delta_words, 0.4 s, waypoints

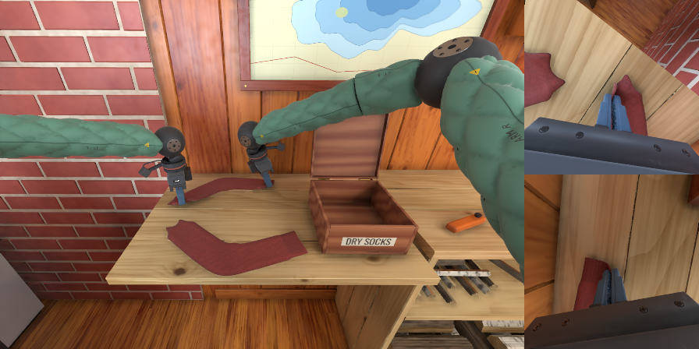R 24 435 711, 29 95 10, 34 0 -94, 3. L -269 438 603, 0 100 0, -35 0 94, 4. Head -2 29. Camera 435, 0 49 87, 100 0 0

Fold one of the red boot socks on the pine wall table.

R right 3 up 71 near 30 cw 2 close 3 L left 1 up 71 near 19 cw 3 open 1
